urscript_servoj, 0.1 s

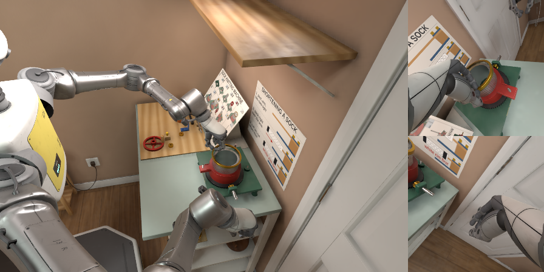R joints 80 82 -108 124 33 -49 95, 610 -350 163, 0 -1 -100, 99 -12 0, 7, tips 17 39 135, 26 62 136, 7 62 135, -10 43 72. L joints 66 39 -67 103 55 -59 34, 682 10 178, 1 1 -100, -71 70 0, 0, tips 18 -43 122, 20 -59 123, 7 -48 67, -11 -46 60. Torso joints 737. Base. Camera 345 -651 898, 30 69 -66, 93 -37 4
servoj([1.4049, 1.4299, -1.8859, 2.1609, 0.5828, -0.8583, 1.6609]) # right
rq_move(238) # right
set_thumb([0.017, 0.039, 0.135]) # right
set_index([0.026, 0.062, 0.136]) # right
set_middle([0.007, 0.062, 0.135]) # right
set_ring([-0.010, 0.043, 0.072]) # right
servoj([1.1596, 0.6893, -1.1631, 1.7935, 0.9651, -1.0379, 0.6019]) # left
rq_move(255) # left
set_thumb([0.018, -0.043, 0.122]) # left
set_index([0.020, -0.059, 0.123]) # left
set_middle([0.007, -0.048, 0.067]) # left
set_ring([-0.011, -0.046, 0.060]) # left
set_torso([0.737])
set_base([0.000, 0.000, 0.0000])

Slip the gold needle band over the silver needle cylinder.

rq_move(240) # right
set_thumb([0.016, 0.039, 0.135]) # right
servoj([1.1592, 0.6825, -1.1641, 1.7863, 0.9608, -1.0341, 0.6016]) # left
rq_move(254) # left
set_thumb([0.018, -0.064, 0.112]) # left
set_index([0.024, -0.038, 0.108]) # left
set_middle([0.007, -0.048, 0.068]) # left
set_base([0.000, 0.000, -0.0001])
